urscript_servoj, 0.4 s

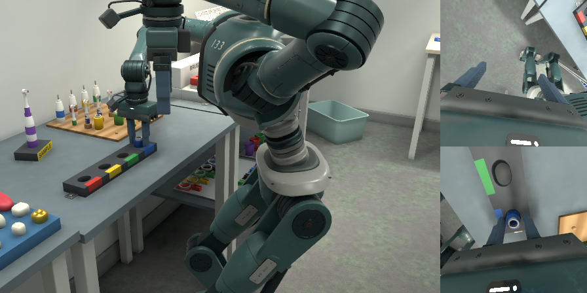R joints 97 46 -112 128 -97 73 22, 336 -159 842, 0 0 -100, 86 -51 0, 37. L joints 31 122 4 126 136 -102 33, 233 345 1138, 0 0 -100, 0 -100 0, 110. Torso joints 345. Base. Camera 199 1117 1381, -7 -91 -40, -100 8 1
servoj([1.6862, 0.8079, -1.9613, 2.2349, -1.6975, 1.2814, 0.3917]) # right
rq_move(170) # right
servoj([0.5462, 2.1275, 0.0782, 2.1972, 2.3708, -1.7727, 0.5731]) # left
rq_move(0) # left
set_torso([0.345])
set_base([0.000, 0.000, 0.0000])

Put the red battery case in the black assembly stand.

servoj([1.7651, 0.9018, -1.9144, 2.2648, -1.5978, 1.3481, 0.2439]) # right
servoj([0.5448, 2.1292, 0.0805, 2.1977, 2.3723, -1.7720, 0.5740]) # left
